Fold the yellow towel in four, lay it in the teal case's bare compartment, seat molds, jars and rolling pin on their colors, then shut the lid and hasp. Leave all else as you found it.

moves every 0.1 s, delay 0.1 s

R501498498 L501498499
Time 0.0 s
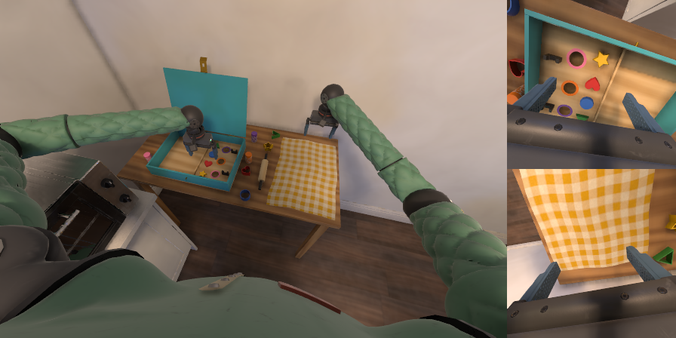C554 R577664425500600500402500519110e628631310 L440668395500600500402500518110e335583330

R501496499 L501496499
R501490499e495490505 L501489499e505494505
R501481499e495481505 L501480499e504485504
R501473499e495476505 L501473499e504480504
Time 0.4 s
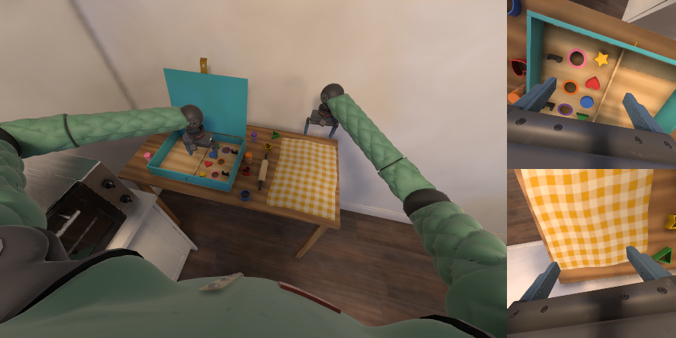C554 R577664425500600500402500519110e628632310 L440667395500600500402500518110e335584329

R501471498e495476506 L500472498e504480504
R501474498e495477506 L500474498e504481504
R501478499e494478506 L501478499e505482505
R500479499e494478505 L501478499e505482505
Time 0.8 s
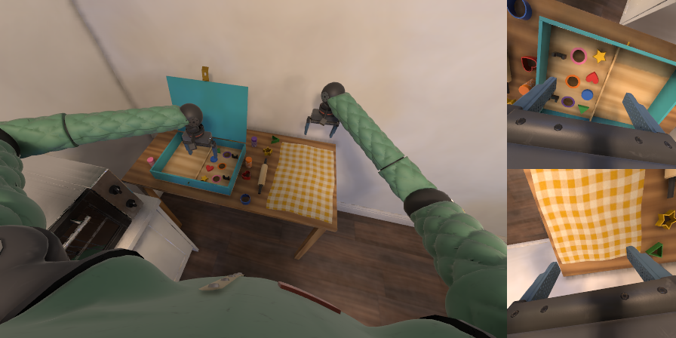C554 R577662425500600500402500519110e628632311 L440666395500600500402500519110e335584330

R500480499e494478505 L501480499e505482505
R501486499e494481504 L501486499e506486505
hold
R501498498
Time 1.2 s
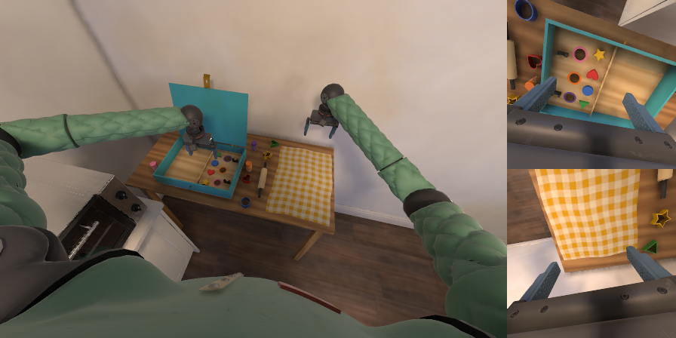C554 R577664425500600500402500519110e628632310 L440668395500600500402500518110e335584330

hold
hold
hold
B500498500
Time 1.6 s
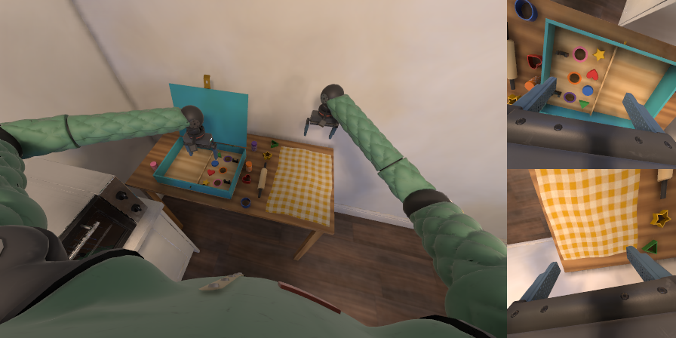C554 R577664425500600500402500519110e628631310 L440668395500600500402500518110e336584330

B502490501
L501497498 B505478503
B508466505
B510455505
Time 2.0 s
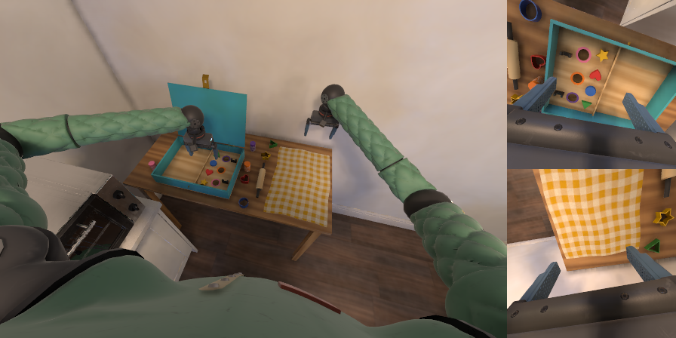C554 R579664425501600500402501519110e629631310 L442668395501600500402501518110e337584330

B511447506
B512442507
B513440507
B513443506
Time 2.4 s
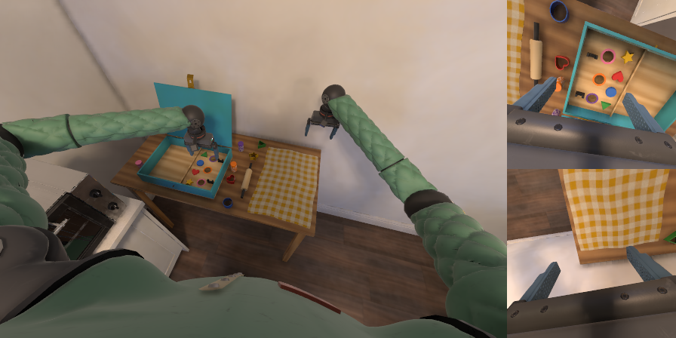C554 R578665424500600500402500519110e625631309 L441668395500600500402500519110e333584330

B511448505
B510455505
B507468503
B504479502
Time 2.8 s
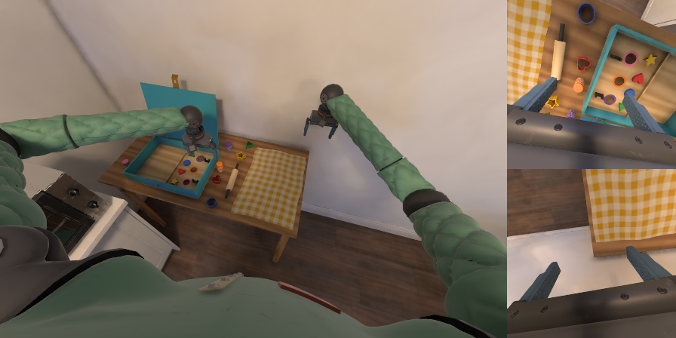C554 R576664425500600500402500519110e624631310 L439668395500600500402500518110e332583329

hold
hold
hold
hold
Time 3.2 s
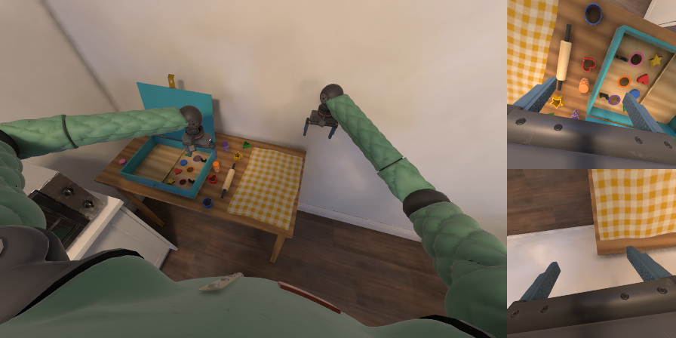C554 R576664424500600500402500519110e627631310 L439668395500600500402500518110e334583329

hold
hold
hold
hold
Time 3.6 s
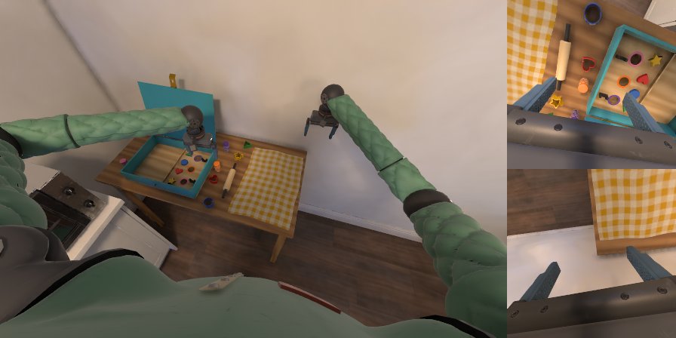C554 R577664425500600500402500519110e628631310 L440668395500600500402500518110e336583330

hold
hold
R497501494500495500500 L507501500500506500500
R494504489500490500500 L515503501500513500500
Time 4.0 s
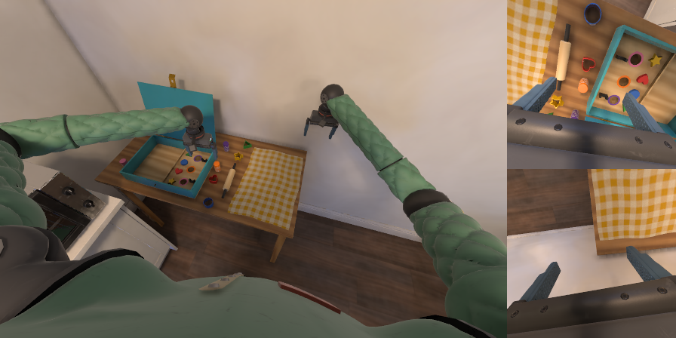C554 R577664425500600500402500518110e628631310 L440668395500600500402500519110e335583329

R489509482500483500500 L526506503500522500500
R485511477500477500500 L531508504501527500500
R482513474500474501500 L534510504501530500500
R481513473500473501500 L534510504500531500500e530510527
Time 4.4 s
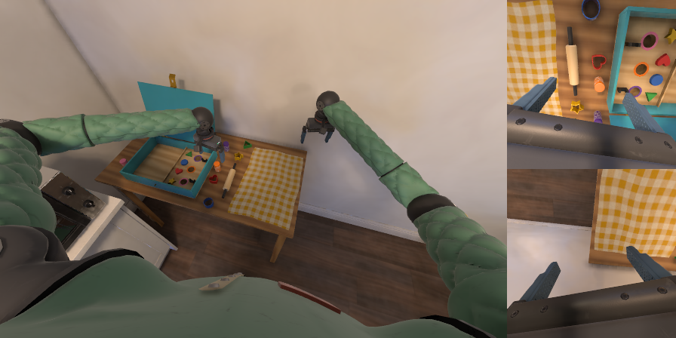C554 R571668417501600500400501491110e630632307 L451672397500600500413500550110e342587335

R480513473500473500500 L534510504500532500500e531508527
R480512474500473500490 L534510505501532500490
R480512474500473500500 L534510505501531500500
R482513474500474501477 L534510504500531500477
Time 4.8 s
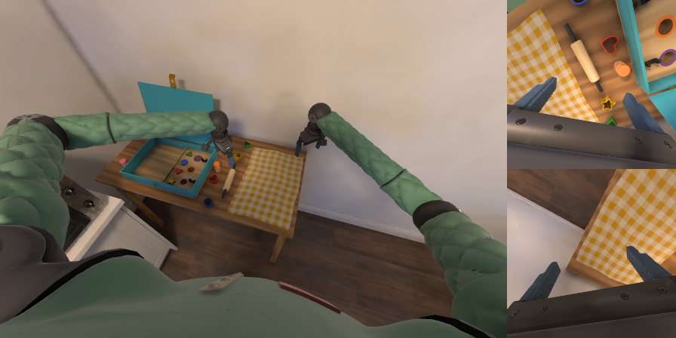C554 R562674407501600500412501453104e633634302 L464677400500600500445500584110e352590345

R482513474500474501500 L534509504500531500500
R482513473500474500486 L534509504501531500486e534505523
R481512473500473500500 L534510505501531500500
R481513474499473500489 L534510505501531500489
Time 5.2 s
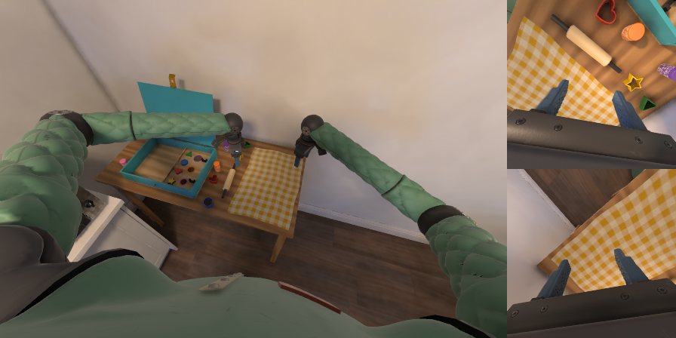C554 R554680396500600501436501423073e635635299 L478681402500600500487500599073e364593353

R483511477499476500500 L532510504500529500500
R485510479500479500500 L529508503500526500500
R490506485500486501500 L520504502500518500500
R494503491500492501500 L511502500501510500500
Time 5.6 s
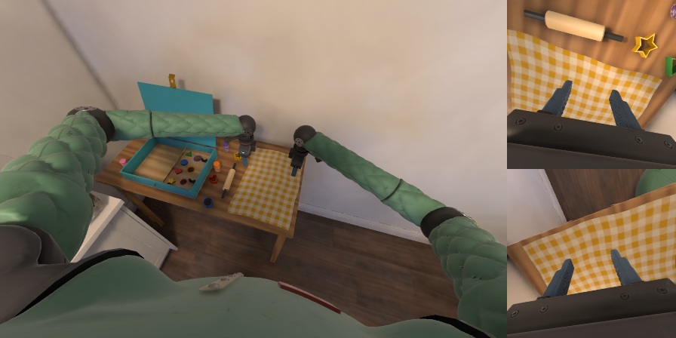C554 R547686387501600500464500407062e636635297 L490686404500600500527500596062e376594360

R498499496500497500500
R499499497500499500497 L501499499500501500497
R500499499500500500497
R500499499500500500497
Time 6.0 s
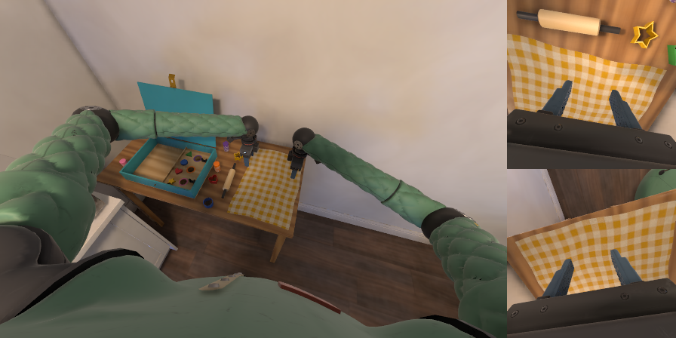C554 R546686386500600500468500405060e637635297 L492686404500600500532500595062e378595361

hold
hold
hold
hold
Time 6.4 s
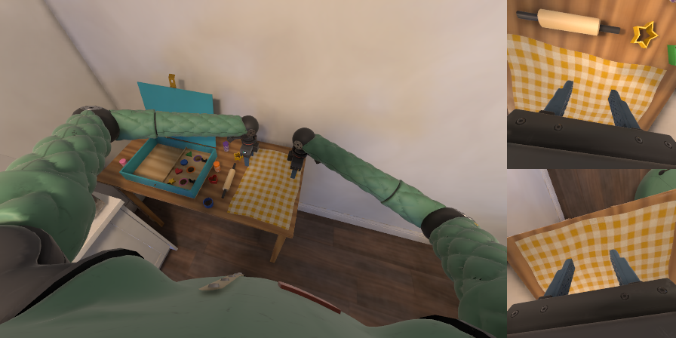C554 R546686386500600500469500405059e637635297 L492686404500600500532500595059e378595361

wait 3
R501498498 L501497498
R501497498
hold
L500498498
hold
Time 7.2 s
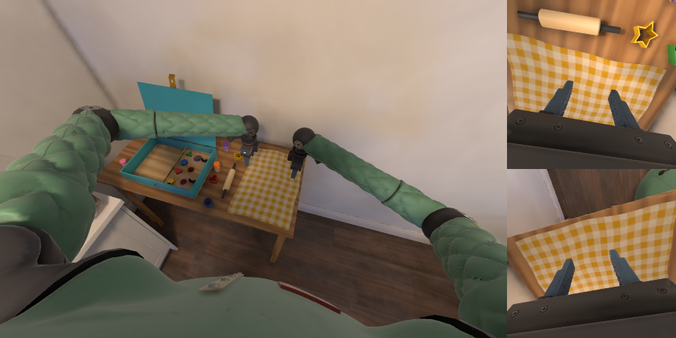C554 R547686386500600500469500405059e637635297 L492686404500600500532500595059e378595361

Le506498504
Le508488508
L501498499e510479512
Le512474514
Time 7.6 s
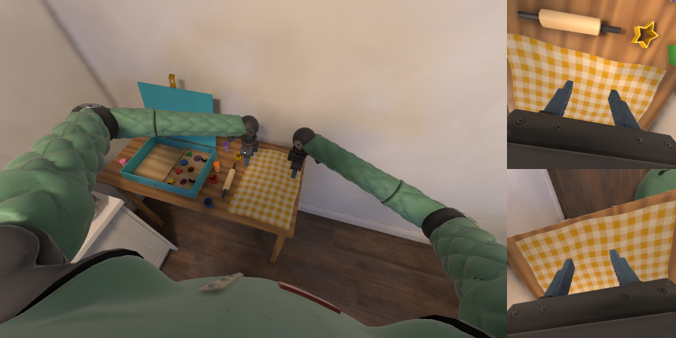C554 R547686386500600500468500405059e637635297 L492686404500600500532500595059e379592362

Le513474514
Le515473514
Le517472514
Le516471513
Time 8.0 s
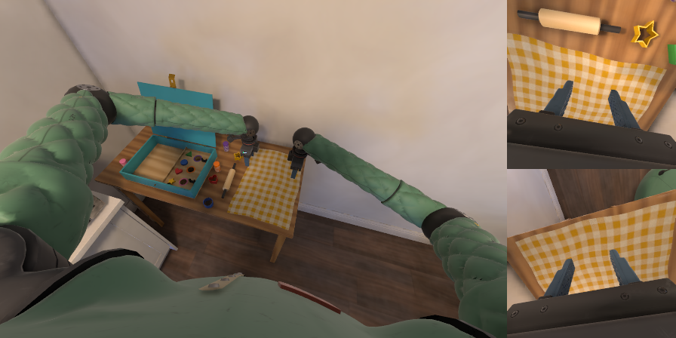C554 R547686386500600500468500405059e637635297 L492686404500600500532500595059e382580367

Le517473512
Le520474512
Le522472512
Le523475511
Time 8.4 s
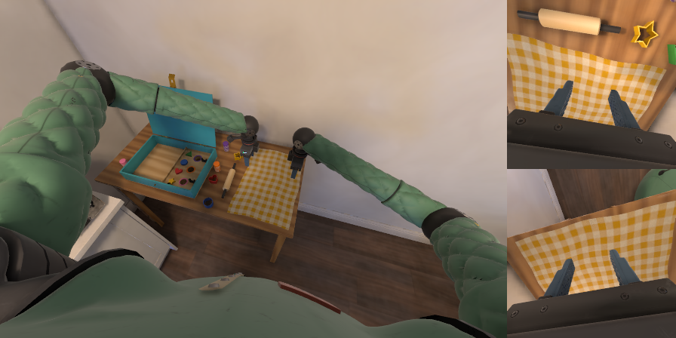C554 R547686386500600500468500405059e637635297 L492686404500600500532500595059e387567372

Le523476510
Re497500504 Le524476510
Le519484507
hold
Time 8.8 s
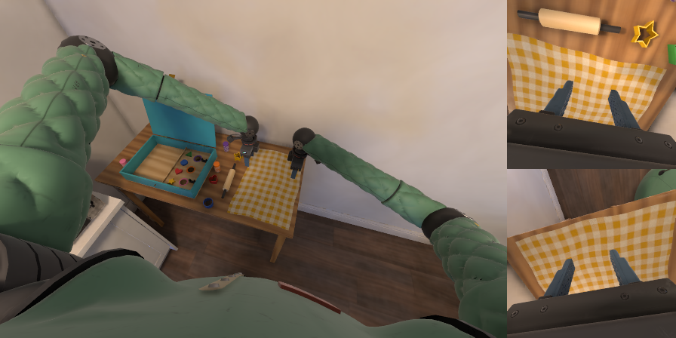C554 R546686385500600500468500405059e637635297 L492686404500600500532500595059e394554375

hold
hold
hold
R500506499 L499506498e498520499
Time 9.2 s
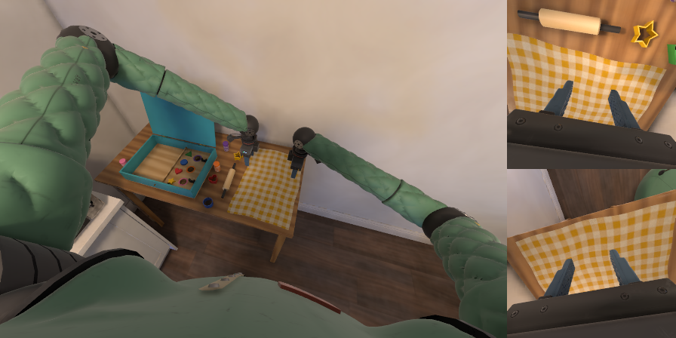C554 R546685385500600500468500405059e637634297 L492685404500600500532500595059e396551376

R500515498500501500496 L499515497500501500495e496531498
R500528498500502500500 L498529496500502500500e500540498
R499539498500503500495 L498539496501503500491e500548496
R500546498500503500500 L497546495501503500500e505549496
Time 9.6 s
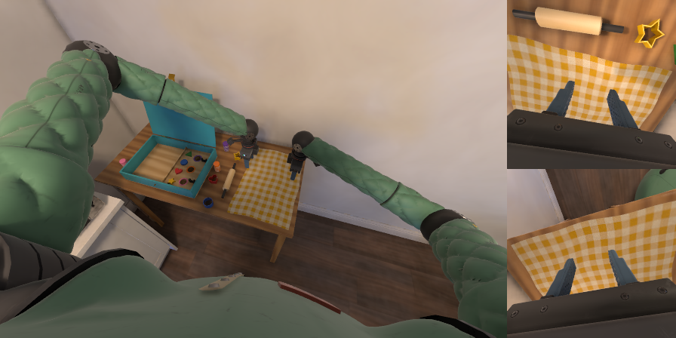C554 R546692385500600500467500406055e636637296 L492692403500600500533500594054e394561375

R500548497500503500500 L497548494500503500500e512543498
R501542498501502500500 L499542495e514533499
R500533498501501500500 L500533497e515526500
R501523499 L500524498
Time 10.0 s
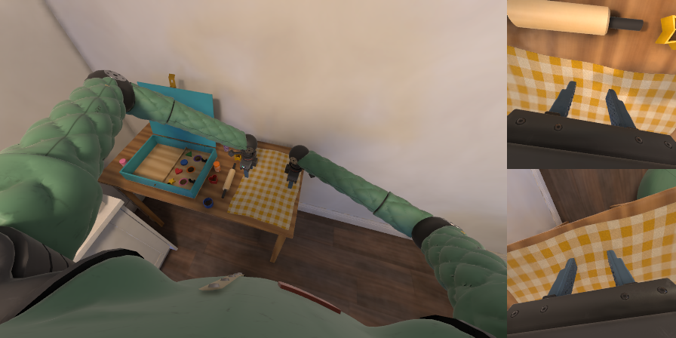C554 R547711385500600500464500407051e632643292 L491711401500600499537501593050e396577373

R500516499 L500516499
R500509499 L500510499
R500507499 L500507499
hold
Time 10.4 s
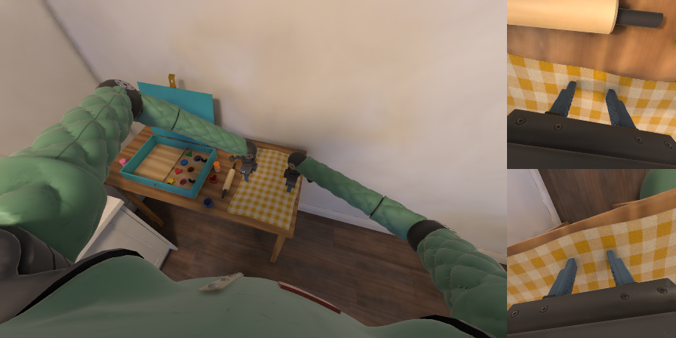C554 R546720385500600500463500407051e630645291 L491720401500600500537500593050e398582373

hold
R500501499500500500497
R500501499500500500509
hold
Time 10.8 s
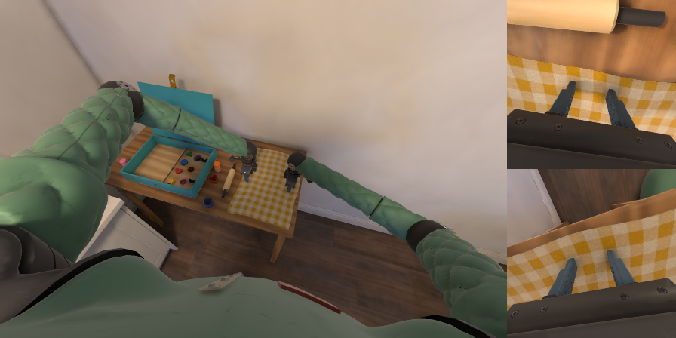C553 R547720385500600500463500407051e630645292 L491720402500600500537500593050e399583374

R501501499
hold
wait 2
R501501499500500500490 L500501499500500500490
R501501499500499500490 L500501499500499500490
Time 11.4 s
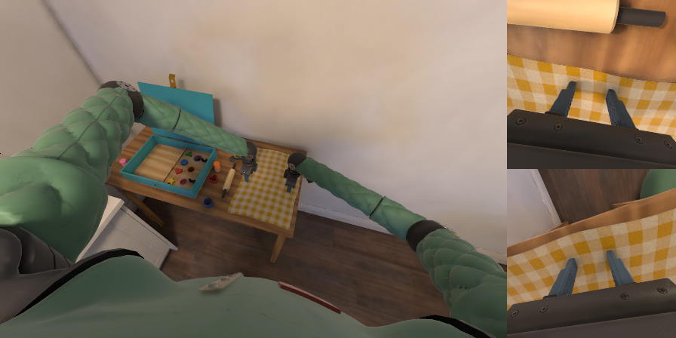C553 R547720385500600500463500407050e630645292 L491720402500600500537500593050e399583374

R501501499500499500490 L500501499500499500490
R500501499500499500494 L499501498500499500494
R500501498500498500490 L499501498500499500490
L499501498500498500490
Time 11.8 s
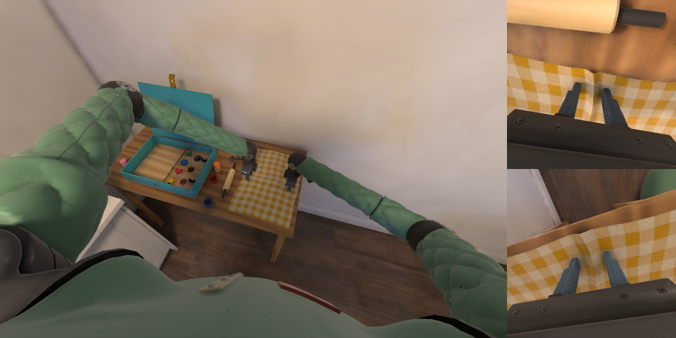C553 R546720386500600500464500407031e630645292 L491720402500600500535500594031e399583374

R501501498500499500490 L500501498500498500490
R501501498500499500500
R501501499500498500492 L500501498500499500490
L500501498500498500490
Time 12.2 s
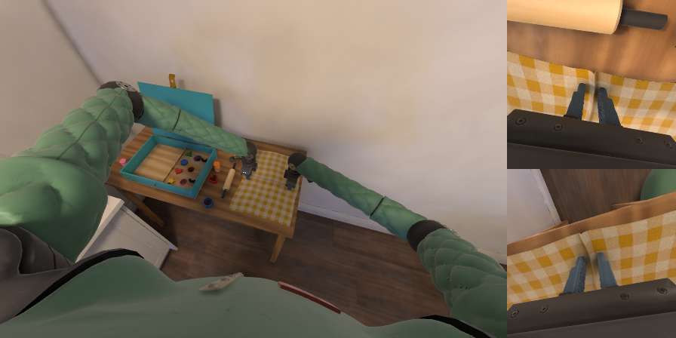C554 R547720385500600500466500406013e630645292 L491720402500600500534500594012e398583374

R500501498500498499494 L500501499500498500496
L500501499500498500500
R500501499500498500495 L499501498500498500495
hold
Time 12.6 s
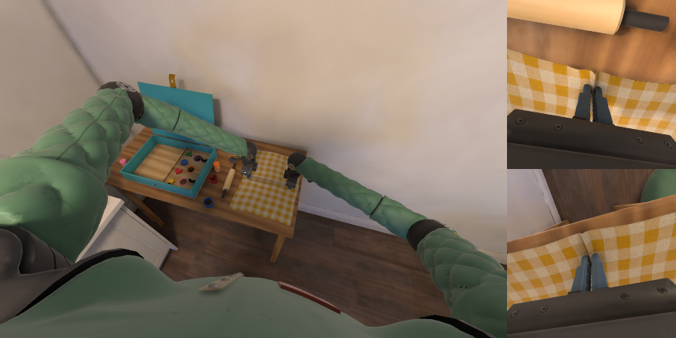C554 R546720385500600500469500405002e630645292 L491720402500600500531500595002e398583373

R501501499500498500500 L499501498500499500500
L500501498500499500500
L500501498500499500500
L500501498500499500500
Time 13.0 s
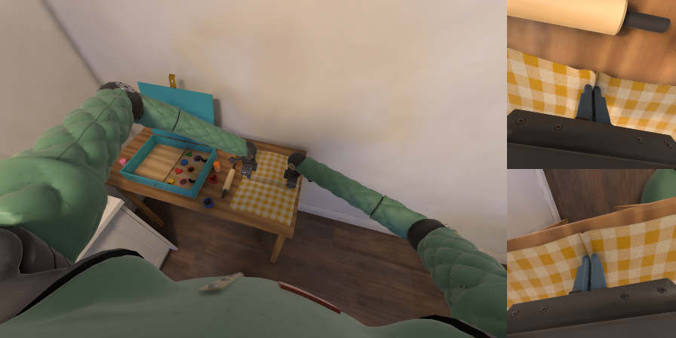C554 R547720385500600500471500404002e630645292 L491720402500600500529500596002e398583373

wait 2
R501492500 L500492500
R502482501 L500482501
R502467504 L502467504500501500500
R502457505 L502456505e498477504
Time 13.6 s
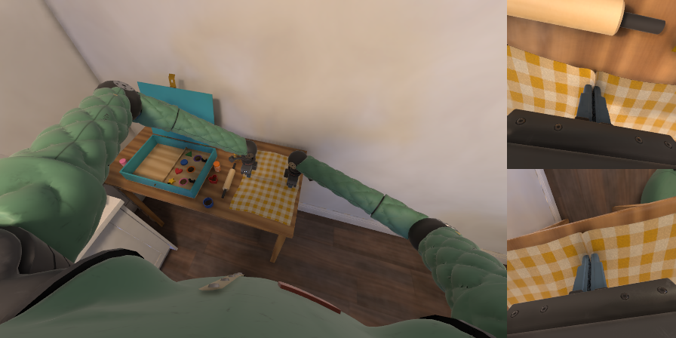C554 R547717386500600500471500404002e631644292 L491717402500600500529500596002e397582373

R503451507500501500500 L502451508500501500500e497472504
R504450510 L503451510
R506452515500501500500 L505452514501501500500
R508452521501501499500 L507451520502501500500
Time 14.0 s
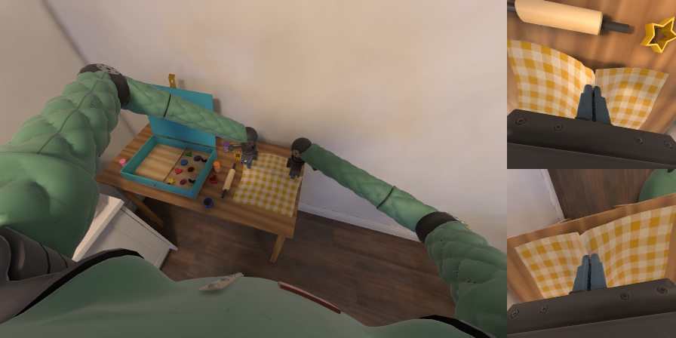C554 R548699389500600501470501405002e634638296 L492699406501600500530500595002e393570374

R510453526502501499500 L509452527503500500500e508478505
R510451531503500499500 L510451532503500499500e509477505
R511452534504500498500 L511452533503500499500
R512452534504500498500 L511452534504500499500
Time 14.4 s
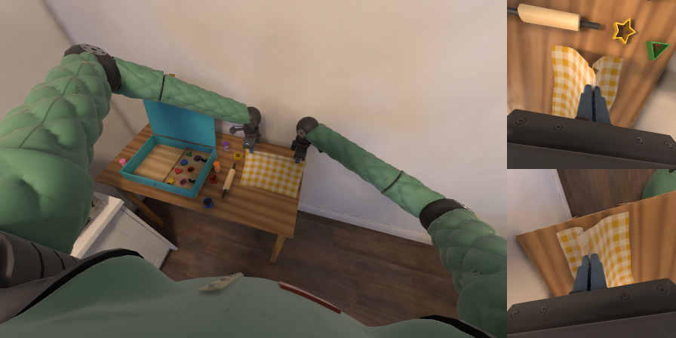C554 R552679400501600503469503405002e636630303 L496679416501600503531496595002e393559375

R510462529505500498500 L510462529506500499500
R508475523507500498500 L507474523507500498500e509492503
R503494507510500497500 L502493508510500497500
R497510489512500496500 L497510490512500497500
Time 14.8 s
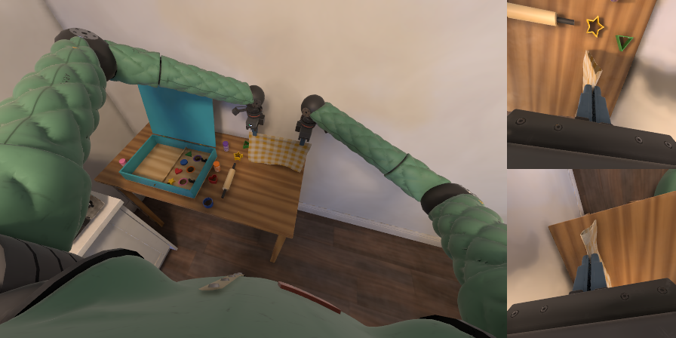C554 R556664412503599510469511405002e635622310 L500664429504599510531489595002e394552375

R491520472512500496500 L491521472512500497500
R489522463511500496500 L488522462511500496500
R487525458510500497500 L487526457510500496500
R487527459509500497500e505516477 L487527458509500497500e485523493
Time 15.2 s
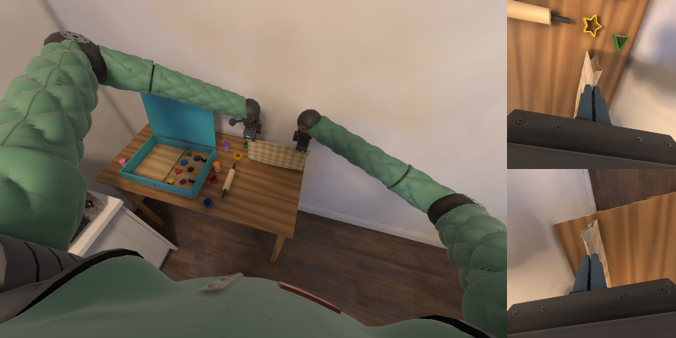C554 R553670404509596526470528409002e639627302 L497670421508596526530472591002e386554372

R488528460507500498500 L487529460507500498500e488525493
R488530460506500498500 L487530460507500498500e488528492
R488530461506500498500 L488530461506500498500
R488530461506500498500 L488530461506500498500
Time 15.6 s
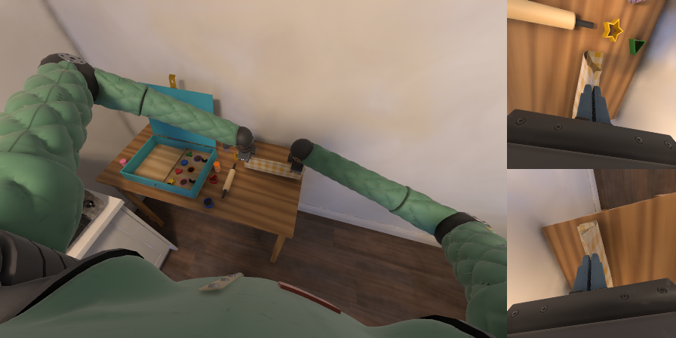C554 R548683388512592537471539412002e642634292 L492683404512592537528461588002e379565369

R488531460506500498500 L487531461506500499500
R489529463506500498500 L488530462506500498500e492533489
R490530465506500498500 L489530465506500498500e495531490
R491528470505500498500 L491528470505500499500
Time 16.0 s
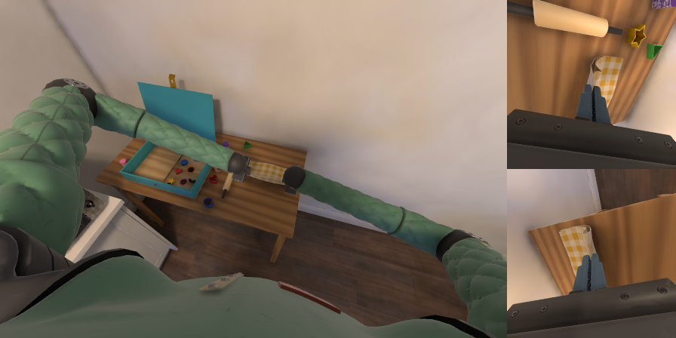C554 R543696372514588545473547416002e642642282 L487696389515588544527453584002e373578364

R493527475504500498500 L493526475505500499500
R494524479504500499500 L494524479505500499500
R494525480505500499500 L494525480504500499500
R495524481504500499500 L494524481504500499500
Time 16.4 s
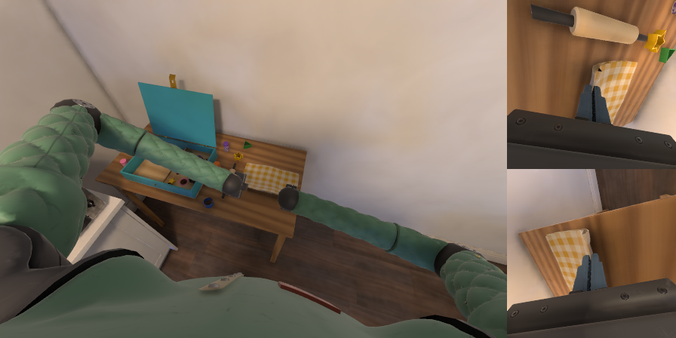C553 R539707362516585550474553419002e640648275 L483707379516585551526447581002e371590359

R496518485503500499500 L496518485504500499500e501518494
R497512489502500499520 L497512490503500499520e503512497
R499506494 L499506495
R501503498501500500500
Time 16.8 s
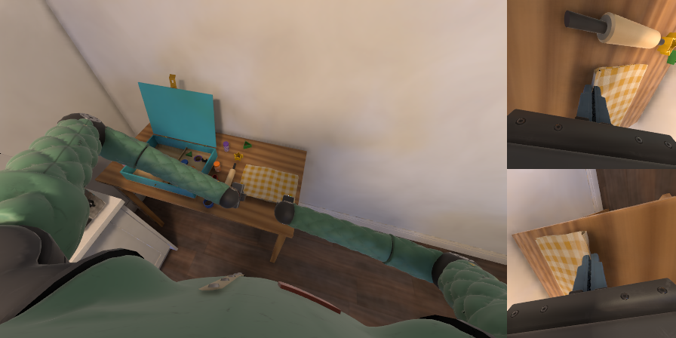C553 R537715356518582554475557422002e639652270 L482715373518582555525443578002e370597356

hold
L501499499
hold
hold
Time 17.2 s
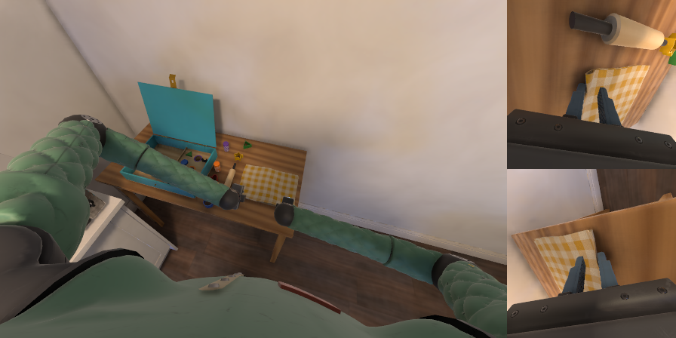C553 R537716356518582555475557422022e639652269 L481716373518582555525442578022e370598356

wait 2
R498493491e501498504 L498493492
R495485485 L496486485
R495472485 L495474485
R498463492499501500504 L497465489499499500504e491482501
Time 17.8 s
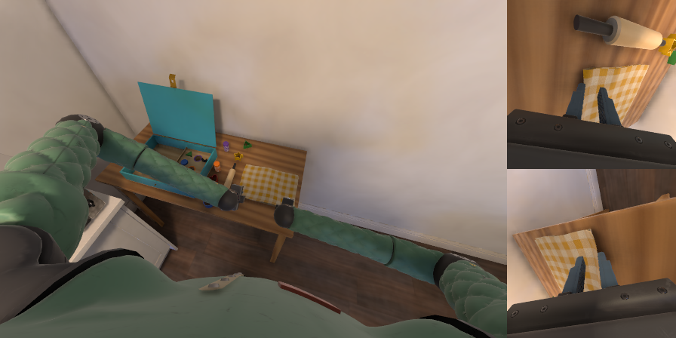C553 R536714353518582555475557422022e639651269 L481714370518582555525443578022e368597355

R503464508497508503500 L503466497496493498500e499483505
R507472525494517507511 L509473503493486497510
R509485537491525511500 L511483506489478495500
R510496544490529514507 L511492505485473493507
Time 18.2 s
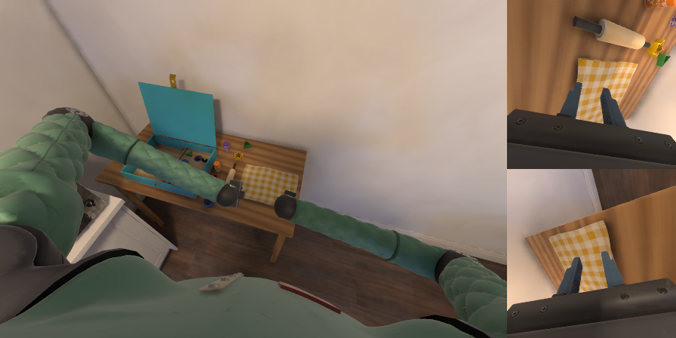C553 R537700356520585549463553423033e639650273 L481701369515584552516446583032e366592357

R510501546489532514500 L511498503484470492500e511508504
R509500545489532514506 L512499502484470493506
R508499545489532514500 L513499501484470493500
R508499544489531514507e465508525 L514499500484470492507
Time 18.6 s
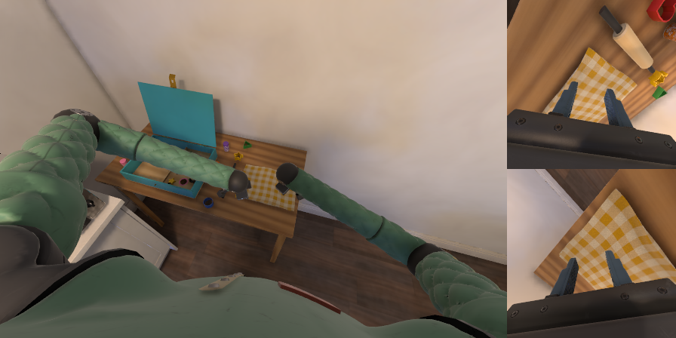C553 R541700375518595526424530442046e627656279 L486700370505593536475466591045e370595357

R504499543489531514500 L515500499484470492500
R497500540490531513500 L516501499484470493503e511513501
R483502538493533510500 L523501498486469495500e518516504
R470502533497533506500 L529501496488469497500e527520506
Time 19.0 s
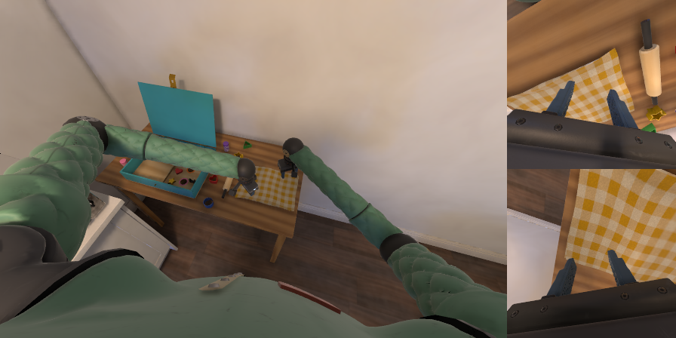C553 R542701393505600504402506480053e612660288 L492701370504599515435491575055e372600356

R460503525499531502500 L537503491491469500500e536525508
R459503517501526500503 L538504487493471502500e540526508
R471501509501516499500 L529503488496480502500
R483500504501509500500 L518501492498488502500
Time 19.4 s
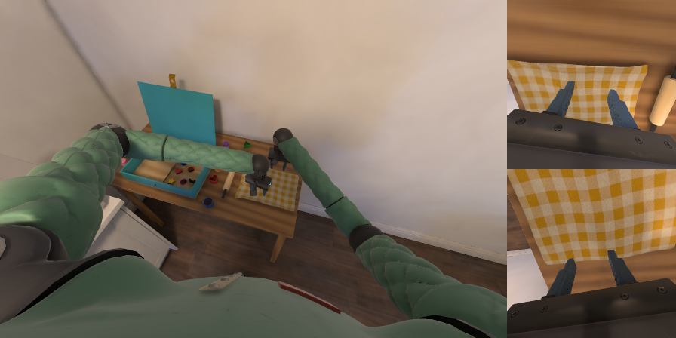C554 R528702404500600499403500523053e591663295 L505702367502600502409501541055e385609358

L508499496499495501500
R498499499
hold
hold
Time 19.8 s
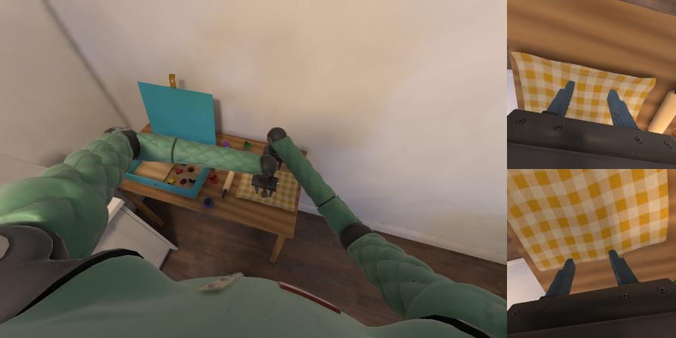C554 R523703406500600500405500531056e586664296 L510703365500600500405500531055e389612359

hold
L501499499
hold
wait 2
R500507499 L503508499
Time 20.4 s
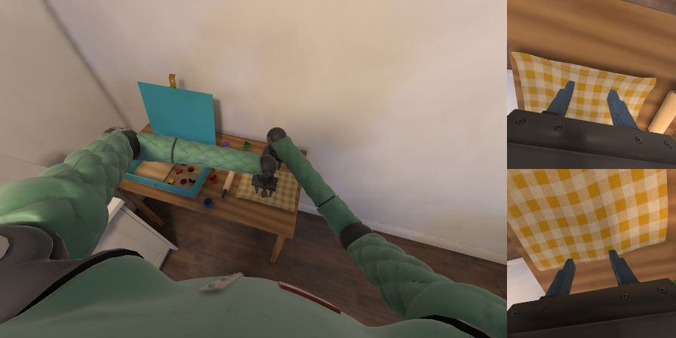C554 R523703406500600500405500531056e586664296 L510703365500600500405500531055e389612359

R498517500 L505517499
R498527500 L505527498
R499530501 L504530499e512514497
R500527500 L503528499e511512497
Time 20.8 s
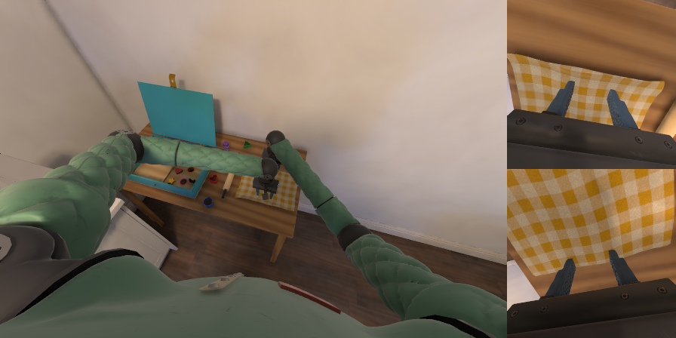C554 R522709406500600500405500531056e584665296 L511709365500600500405500531055e392616358

R500521499 L502521499e509510497
R501513498 L501513498e506507498
R501507498 L500508499
R501502499
